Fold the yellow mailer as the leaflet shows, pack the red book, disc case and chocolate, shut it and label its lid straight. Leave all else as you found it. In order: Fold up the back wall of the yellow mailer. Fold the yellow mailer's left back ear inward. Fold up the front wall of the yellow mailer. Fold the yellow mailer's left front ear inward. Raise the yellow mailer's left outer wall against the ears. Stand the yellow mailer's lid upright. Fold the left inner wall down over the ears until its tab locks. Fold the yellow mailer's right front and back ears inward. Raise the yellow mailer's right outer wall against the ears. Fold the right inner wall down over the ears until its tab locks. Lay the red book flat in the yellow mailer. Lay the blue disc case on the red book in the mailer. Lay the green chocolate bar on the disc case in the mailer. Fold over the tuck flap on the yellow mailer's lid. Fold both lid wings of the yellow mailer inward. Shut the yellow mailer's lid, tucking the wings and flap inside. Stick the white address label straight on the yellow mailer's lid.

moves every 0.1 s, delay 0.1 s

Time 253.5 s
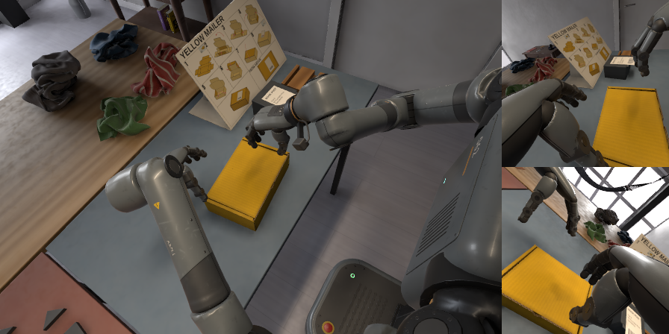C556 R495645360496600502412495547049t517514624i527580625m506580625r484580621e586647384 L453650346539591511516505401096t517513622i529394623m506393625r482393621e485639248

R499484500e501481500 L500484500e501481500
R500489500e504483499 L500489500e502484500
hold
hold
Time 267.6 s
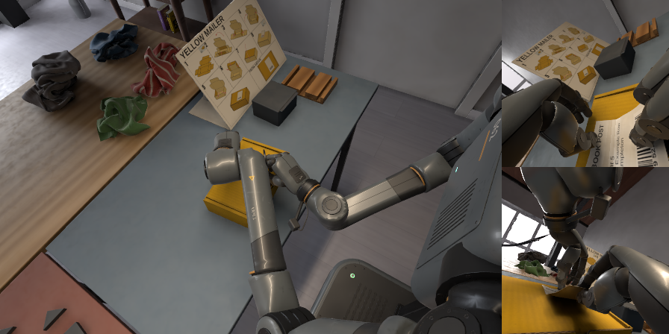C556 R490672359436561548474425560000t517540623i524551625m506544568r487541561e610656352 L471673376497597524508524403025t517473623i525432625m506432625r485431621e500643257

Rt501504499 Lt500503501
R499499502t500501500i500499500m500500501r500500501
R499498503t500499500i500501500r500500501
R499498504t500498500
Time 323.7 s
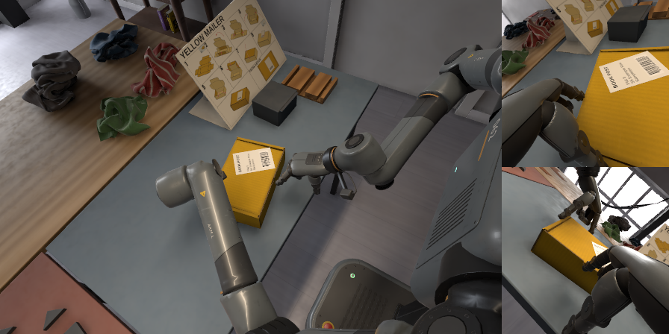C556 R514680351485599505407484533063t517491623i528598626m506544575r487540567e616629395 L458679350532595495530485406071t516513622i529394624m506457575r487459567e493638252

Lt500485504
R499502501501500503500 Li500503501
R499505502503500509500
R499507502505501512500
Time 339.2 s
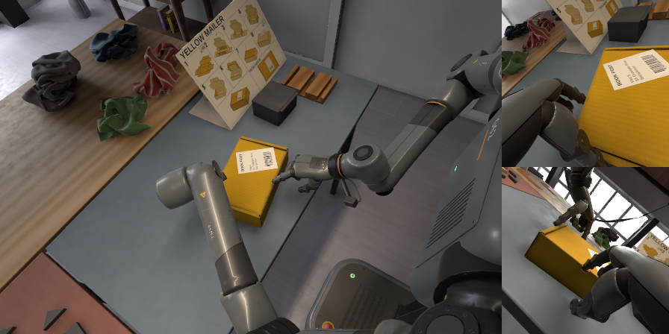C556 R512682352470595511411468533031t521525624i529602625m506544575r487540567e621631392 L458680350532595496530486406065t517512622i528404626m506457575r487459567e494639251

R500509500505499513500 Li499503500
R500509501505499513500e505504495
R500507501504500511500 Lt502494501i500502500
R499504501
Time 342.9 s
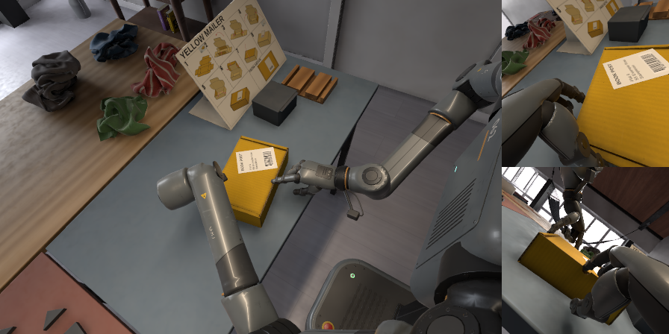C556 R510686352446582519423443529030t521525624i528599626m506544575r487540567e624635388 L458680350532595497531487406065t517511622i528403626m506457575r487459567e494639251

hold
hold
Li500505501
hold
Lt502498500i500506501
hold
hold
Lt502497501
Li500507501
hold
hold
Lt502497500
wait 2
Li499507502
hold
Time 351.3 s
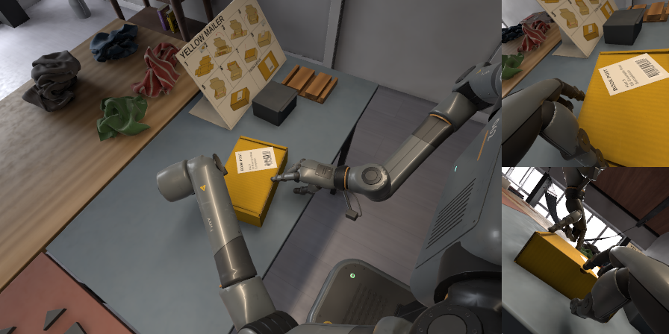C556 R510685353448583521423444531031t521525624i529601625m506544575r487540567e624636387 L460678352532595494527485405071t517513622i529394624m506457575r487459567e493638254

hold
hold
hold
R502499499499500499500
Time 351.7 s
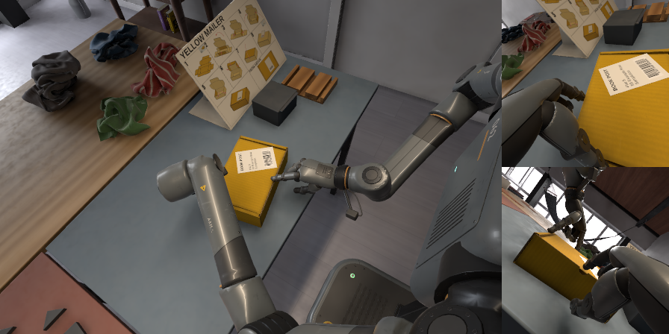C556 R510684353448583521423444532031t521525624i529601625m506544575r487540567e624636387 L460678352532595494527485405071t517513622i529394624m506457575r487459567e493638254

R505498498499500497500 Li500502501
R506499497499500497500
R506500497499500497500
R504501499498500497500
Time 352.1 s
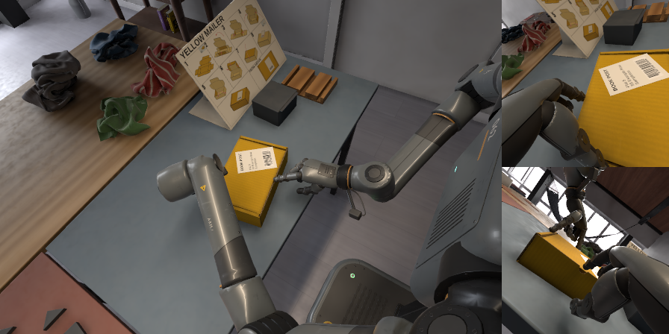C556 R512684352451585520421447532031t521525624i529601625m506544575r487540567e625635387 L460678353532595495527485405071t517513622i529395624m506457575r487459567e493638254

R501503500498500497500
R499504500499500496500
R499504500499500497500
R499503500499500498500
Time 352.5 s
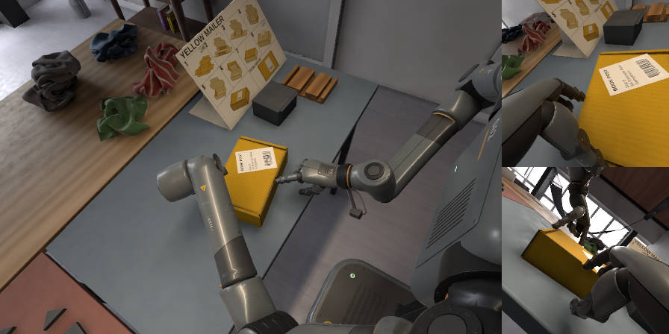C556 R513685352456588518419452533031t521525624i529601625m506544575r487540567e625635387 L460678353532595495527486405071t517513622i529395624m506457575r487459567e493638254

R497501501 Li500501500
R496500502
R496500502
R497500502
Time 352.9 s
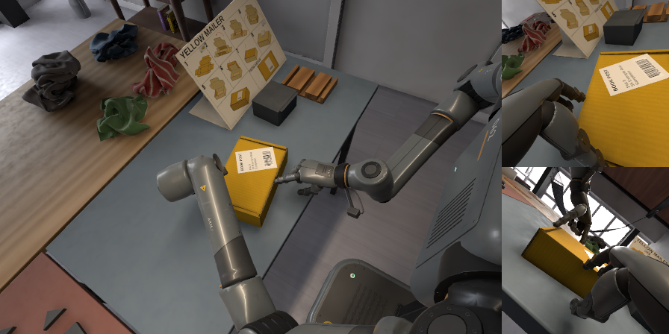C556 R512686352457589517418454534031t521525624i529601625m506544575r487540567e625635387 L459678353532595495527486405071t517513622i529396624m506457575r487459567e493638254

R497500502 Li500499500
R496500502
R496500502
R495501502 Lt498493501
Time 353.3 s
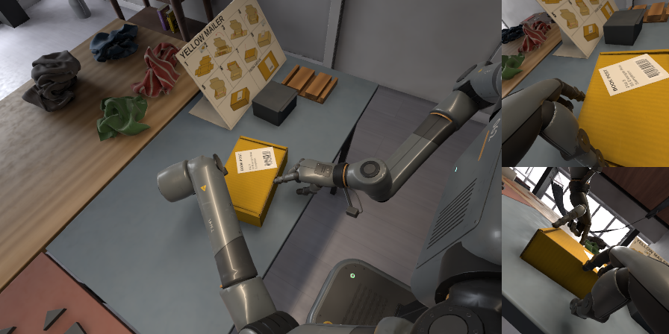C556 R511685352456588517418453533030t521525624i528598626m506544575r487540567e624635387 L460678352532595495527486405071t517513622i529395624m506457575r487459567e493638254

R495502503
R494502503
R494502503
hold
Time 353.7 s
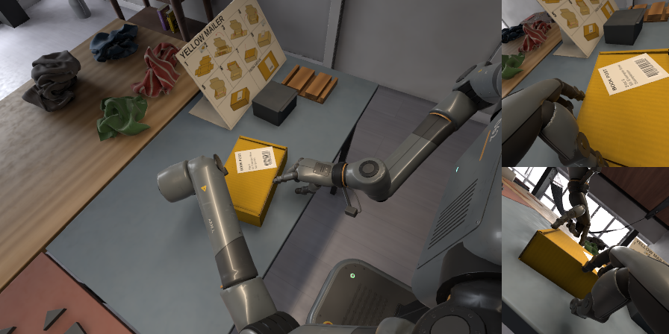C556 R510685353456588518419452533028t521525624i528595627m506544575r487540567e624635387 L460678352532595495527485405069t517511622i529393623m506457575r487459567e493638254

Lt499496501
R496503502 Lt499497501i500503501
hold
Lt499497501
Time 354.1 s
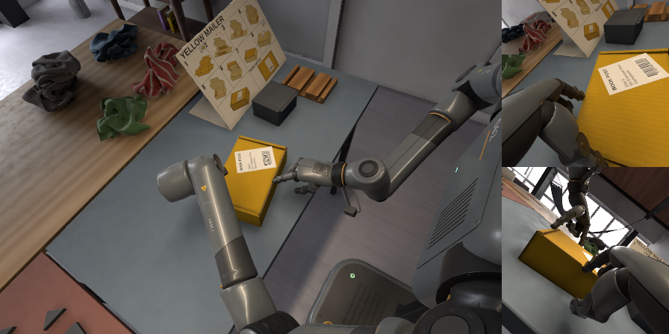C556 R510685353456588518419452533028t521525624i528595627m506544575r487540567e623635387 L459678352532595495527485405071t516512622i529393623m506457575r487459567e493638254

Li500503501
hold
Lt500495502
Li500503501
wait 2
R496504502500500500500
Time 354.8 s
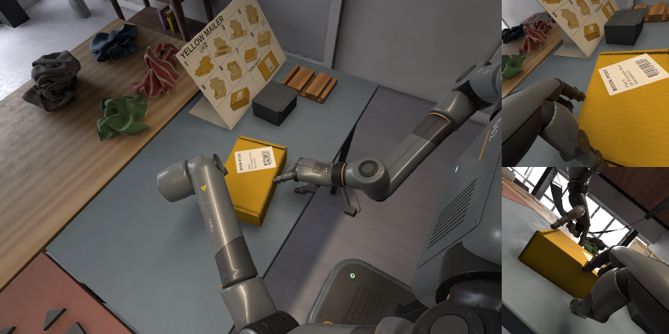C556 R510685353456588518419452533028t521525624i528595627m506544575r487540567e623635387 L459678353532595495528486405071t516513622i529395624m506457575r487459567e493638254

R496504502501500502500
R496505502502500502500 Lt500495501
R496505502502500502500
R496505502501500503500
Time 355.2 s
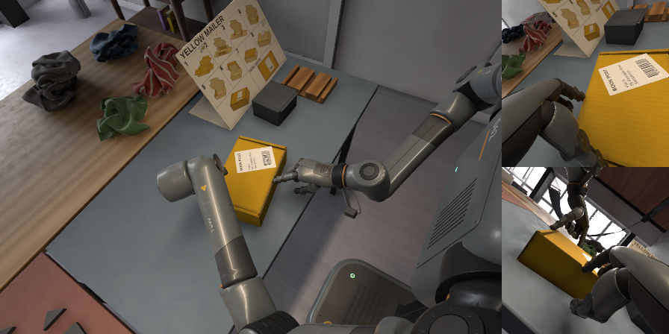C556 R510685353452586519421449532027t521525624i528594627m506544575r487540567e624636387 L459678353532595495528486405071t517513622i529395624m506457575r487459567e493638254

R495504502501500503500
R495504502502500503500e495501500
R496504502502500503500 Lt501495501
R496504502501500503500 Li500503501
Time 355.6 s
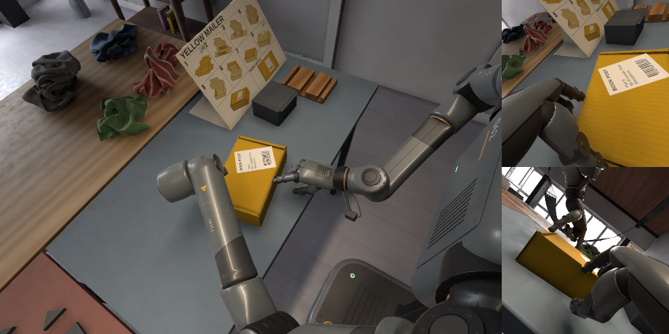C556 R509686353447582521424442531027t521525624i528594627m506544575r487540567e624636386 L459678352532595495528486405071t517513622i529395624m506457575r487459567e493638254

R495504502501500503500
R495503502502500503500 Lt500495501
R495503502502500504500
R495503502502500504500 Lt500496500i500504501
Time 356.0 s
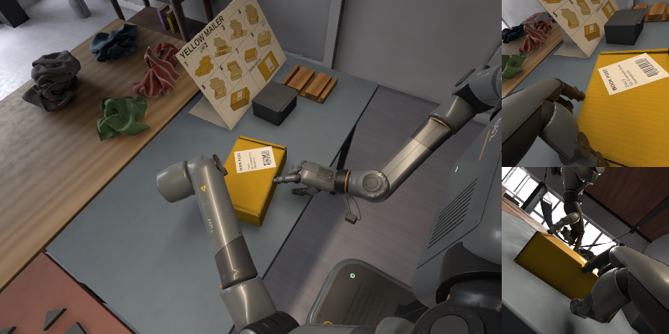C556 R509687353441578523428437529027t521525624i528593627m506544575r487540567e623637386 L459678352532595495528486405070t518512622i529394623m506457575r487459567e493638254

R495503502502500503500
R495503502501500503500 Lt499497500
R495503501501500504500 Lt499496501i499505501
hold
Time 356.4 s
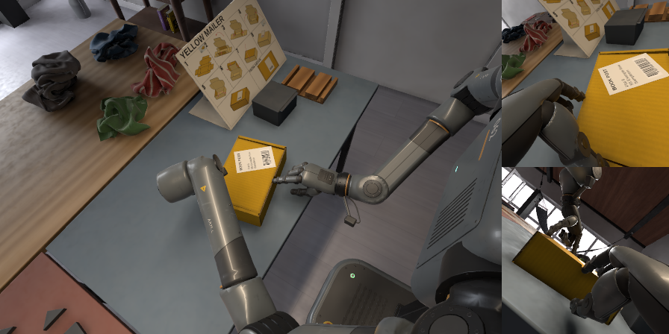C556 R509688354436573525433431528027t521525624i528593627m506544575r487540567e623638385 L459678352532595495528486405070t518512621i529394623m506457575r487459567e493638253

R496501501501500500500
hold
hold
hold
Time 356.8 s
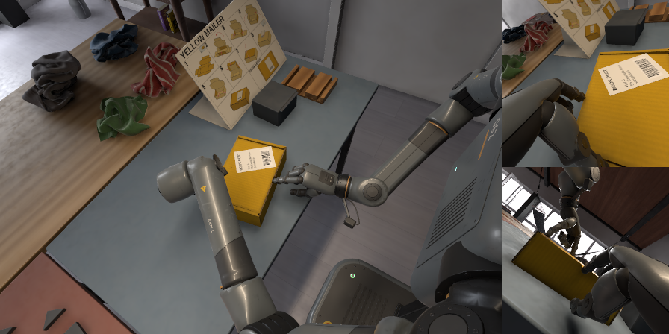C556 R508688354434571526435429527027t521525624i528593627m506544575r487540567e622638384 L459678353532595495528486405070t517512621i529395624m506457575r487459567e493638253

hold
hold
Li500503500
Li500502500
Lt499495501i500502500
Li500501500
Li500501500
Li500501500
hold
Li500500499
hold
Li500500499
Lt498495501i500500499
hold
Li500499499
Lt499495501
Li500499499
Li500499499
Li500499499
Li500499499
Li500499499
Li500499499
Li500499499
Li500499499
Li500499499
Li500499499
Li500499499
Li500499499
hold
Li500498499
hold
hold
hold
Lt500496501
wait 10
R496499502 Lt499496501
R496498502 Li500499499
R496498502 Li500499499
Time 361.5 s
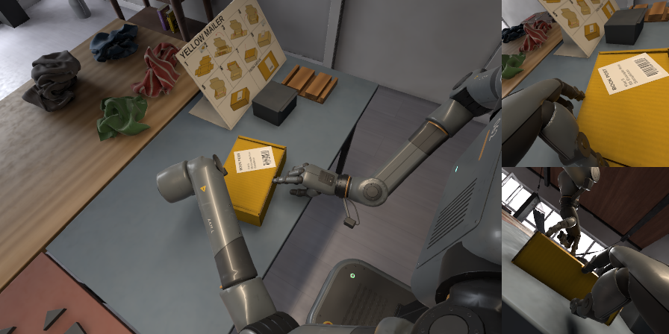C556 R508688354434571526435429527027t521525624i528593627m506544575r487540567e622638384 L459678352532595495528486405070t517512622i529393623m506457575r487459567e493638253

R496498501 Li500499499
R496498501 Li500499499
Li500499499
Li500499499
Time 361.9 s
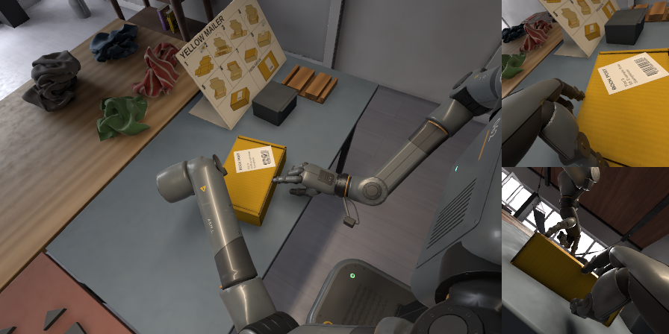C556 R508687354435571526434429527027t521525624i528593627m506544575r487540567e622638385 L459678352532595495528486405071t517512622i529392623m506457575r487459567e493638253

Lt499496500i500499499
Li500499499
Lt499496501i500499499
Lt499496501
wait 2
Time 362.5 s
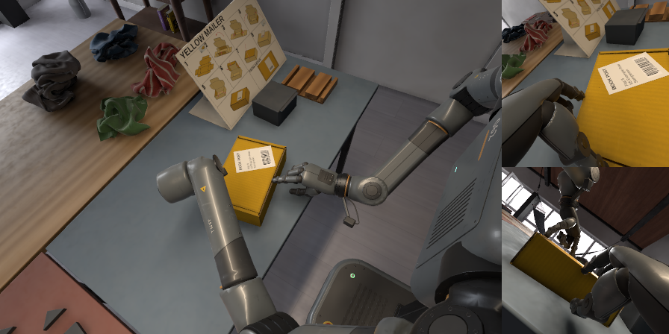C556 R508687354435571526434429527027t521525624i528593627m506544575r487540567e622638385 L459678352532595495528486405072t517513621i529392623m506457575r487459567e493638253

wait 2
Li500500499
hold
R497498501 Li500500499
R497497501 Li500500499
R497497501 Li500500499
R497497501 Lt498495501i500500499
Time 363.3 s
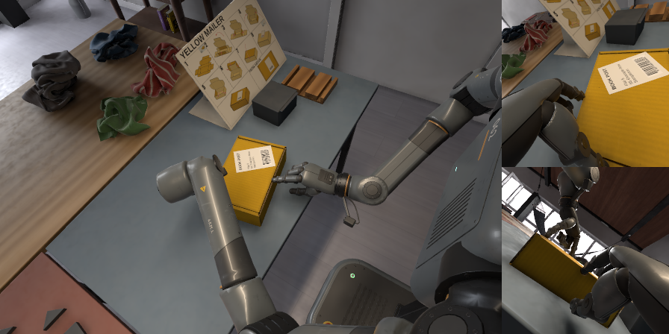C556 R508687354435571526434430527027t521525624i528592627m506544575r487540567e622638385 L459678352532595495528486405071t517512621i529392623m506457575r487459567e493638253

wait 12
Lt499495501i500500499
Li500500499
Li500500499
R497497501 Li500500499
R497495501499500499500 Li500501499
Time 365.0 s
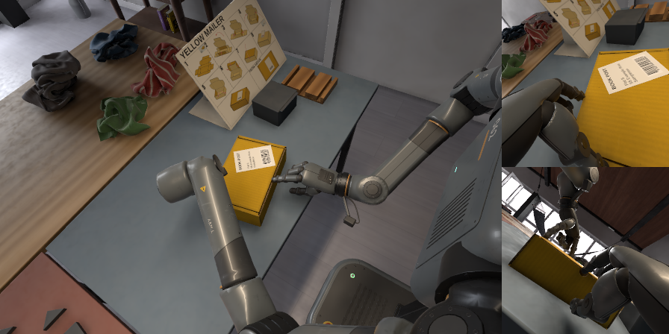C556 R508686354435571526434430527027t521525624i528593627m506544575r487540567e623638385 L459678352532595495528486405071t517512621i529392623m506457575r487459567e493638253

R497494501499500498500
R497492501499500497500
R496491501499500497500
R496491501499500497500
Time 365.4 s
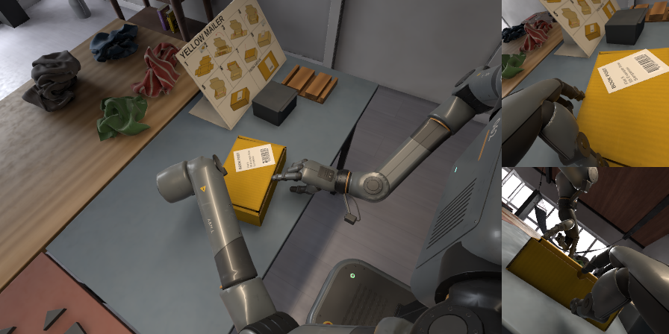C556 R508683354437573525432432528027t521525624i528593627m506544575r487540567e623637385 L459678352532595495528486405070t517512621i529393623m506457575r487459567e493638253

R496491501499500497500
R496490502499500497500
R496490502498500496500
R495490502498500496500
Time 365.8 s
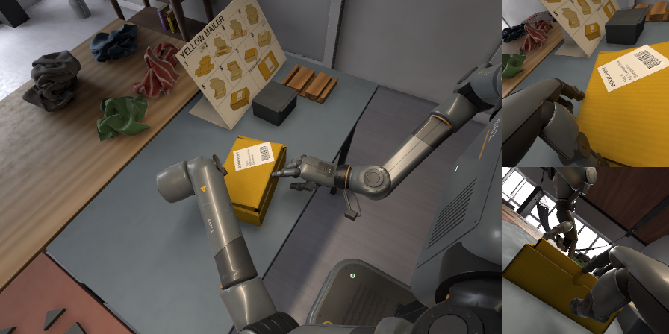C556 R508679354440576524430435529027t521525624i528593627m506544575r487540567e624636386 L459678352532595495528486405070t517512621i529392623m506457575r487459567e493638253

R495490502499500497500e496497505
R495490502499500497500
R495492502499500496500
R495494502499500497500
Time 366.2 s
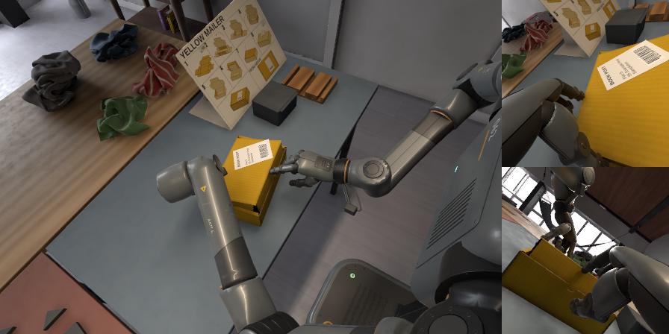C556 R507675354443579523427439530027t521525624i528593627m506544575r487540567e624635388 L459678352532595495528486405070t517512621i529392623m506457575r487459567e493638253

R496495502499500498500
R496497502 Li500501500
hold
hold
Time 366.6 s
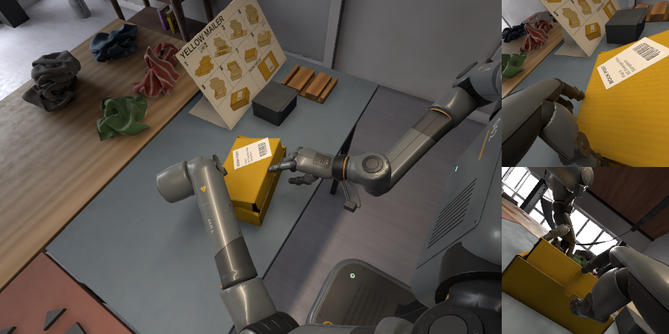C556 R507673354445580522426440531027t521525624i528593627m506544575r487540567e624634388 L459678352532595495528486405071t517512621i529392623m506457575r487459567e493638253

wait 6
R499501500 Li500502500
R501501500 L503504501t498495501
R503501499
R504500498 L502504501i500501500
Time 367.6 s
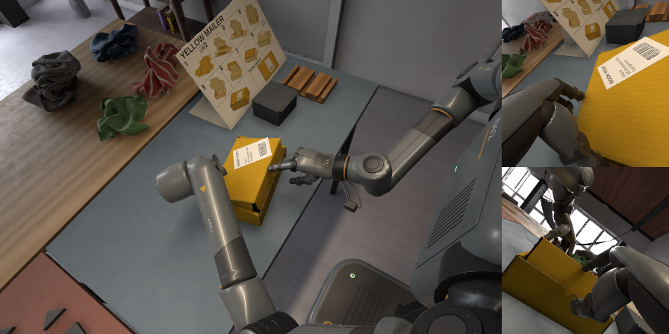C556 R507673354445580522426441531030t521525624i528599626m506544575r487540567e624634388 L459678352532595495528486405070t517512621i529393623m506457575r487459567e493638253

R507499497 L501502500
R509498498500500499500 L500499500i500500499
R514497505 L498497499
R518495512 L497494498i500499499
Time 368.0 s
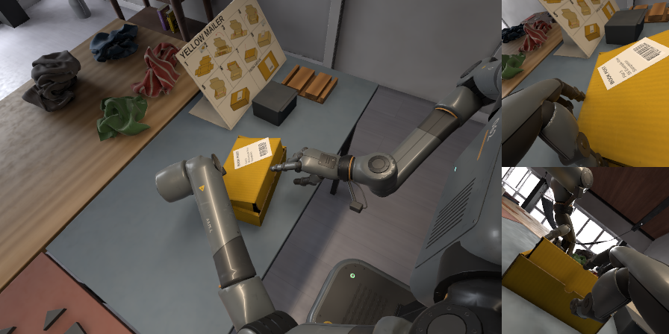C556 R510672354446581522425441531031t521525624i529601625m506544575r487540567e626633388 L459678352532595495527486405069t516511622i529395624m506457575r487459567e493638254

R520495515 L497492497
R519495514e516476511 L497492497t501503500i501496498
R512497509 Lt501505500
Lt501505499i500497499
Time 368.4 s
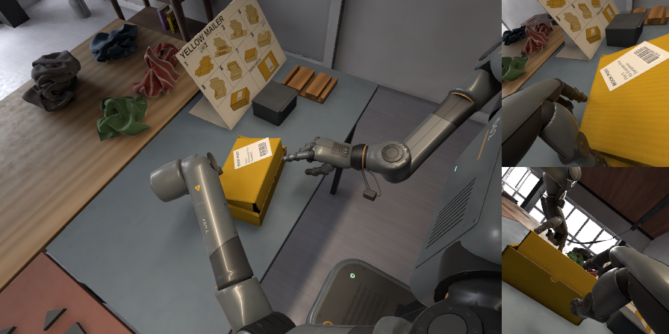C556 R519670360446581522425441531031t521525624i529601625m506544575r487540567e634624392 L457675351532595495526486405066t516509622i529397624m506457575r487459567e492637253

Li500498500
Lt501501500
hold
hold
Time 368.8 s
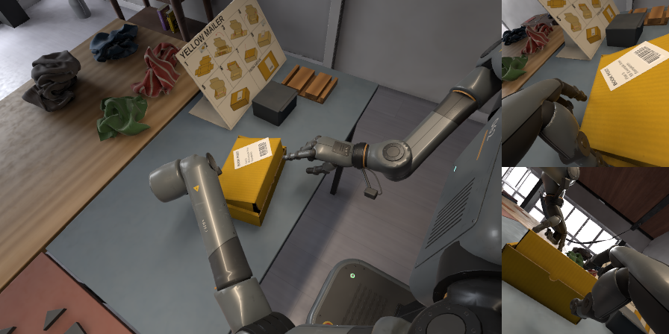C556 R519670360446581522425442531031t521525624i529601625m506544575r487540567e634623393 L457675351532595495526486405071t517513622i529395624m506457575r487459567e492637253

hold
R500500501500499499500t498497500i500499500
R500498509499494495500t496498500i500494500
R499495518499488490500t496498500i499489500
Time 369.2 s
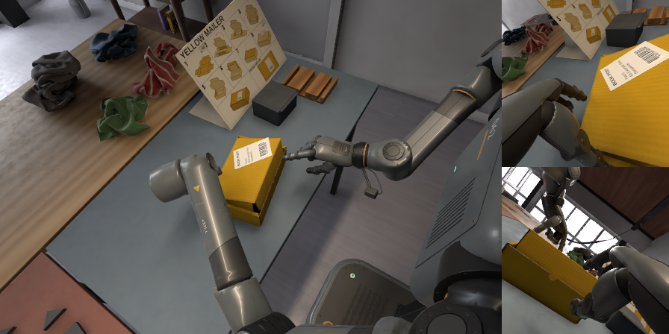C556 R519670361447582521423443530032t520524624i528600625m506544575r487540567e634623393 L457675351532595495526486405070t517513622i529395624m506457575r487459567e492637253

R499494522499486488500t497498500i499489500
R499494522499486487500i499489500
R499494521499486487500i499489500
R499493521499486488500t500495500i499489500
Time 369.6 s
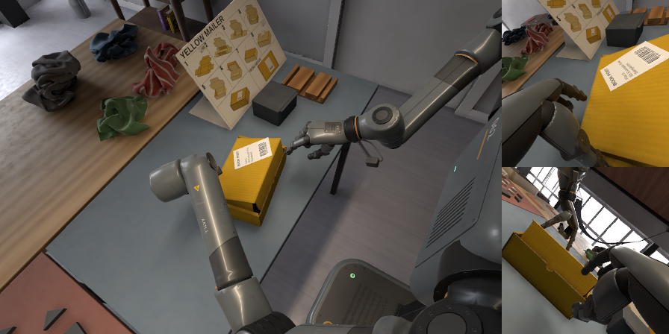C556 R519668370460591510410459513027t517522624i527586625m506544575r487540567e634605401 L457675351532595495526486405070t517513622i529395624m506457575r487459567e492637253

R499493521499486488500t500495500i499489500
R499494522499487487500t500498500i499495500
R499495521498488488500t501511499i500493499m500500499r500501499
R499495519498488489500t500501500i500497500m500499500r500501500
